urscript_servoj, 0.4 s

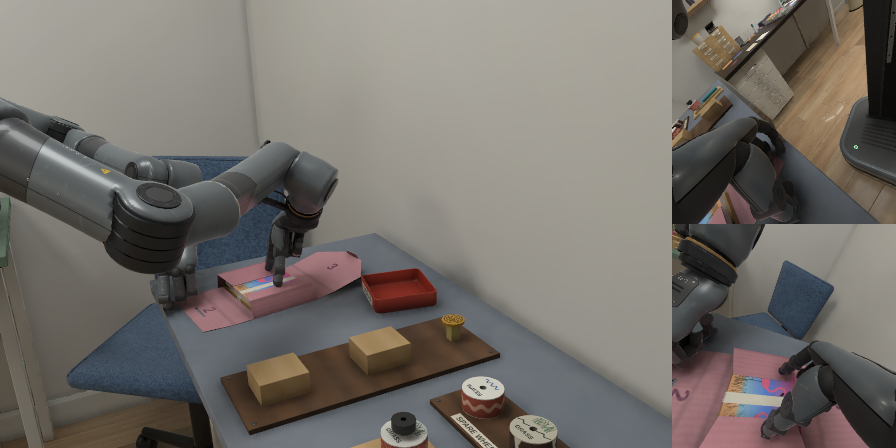R joints 34 55 -38 96 92 -68 -28, 541 -188 33, -26 7 -96, 45 89 -6, 45, tips 17 5 126, 27 88 128, 6 45 64, -14 42 57. L joints 55 28 -74 105 79 -63 -41, 382 -98 -8, 5 9 -99, 51 85 10, 23, tips 17 -18 108, 26 -73 108, 6 -44 75, -13 -40 67. Torso joints 648. Base. Camera -36 -1189 511, 55 77 -33, 80 -60 -6
servoj([0.5882, 0.9588, -0.6583, 1.6676, 1.6107, -1.1894, -0.4893]) # right
rq_move(137) # right
set_thumb([0.017, 0.005, 0.126]) # right
set_index([0.027, 0.088, 0.128]) # right
set_middle([0.006, 0.045, 0.064]) # right
set_ring([-0.014, 0.042, 0.057]) # right
servoj([0.9527, 0.4952, -1.2953, 1.8317, 1.3854, -1.1071, -0.7221]) # left
rq_move(193) # left
set_thumb([0.017, -0.018, 0.108]) # left
set_index([0.026, -0.073, 0.108]) # left
set_middle([0.006, -0.044, 0.075]) # left
set_ring([-0.013, -0.040, 0.067]) # left
set_torso([0.648])
set_base([0.000, 0.000, 0.0000])

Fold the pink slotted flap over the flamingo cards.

servoj([0.5924, 0.9545, -0.6703, 1.6553, 1.6020, -1.1973, -0.4893]) # right
rq_move(144) # right
set_thumb([0.017, 0.006, 0.126]) # right
set_index([0.027, 0.087, 0.128]) # right
set_middle([0.006, 0.044, 0.064]) # right
set_ring([-0.013, 0.042, 0.057]) # right
servoj([1.0042, 0.4736, -1.3146, 1.8245, 1.3316, -1.1543, -0.6295]) # left
rq_move(190) # left
set_index([0.026, -0.076, 0.110]) # left
set_middle([0.006, -0.044, 0.076]) # left
set_base([0.000, 0.000, 0.0001])
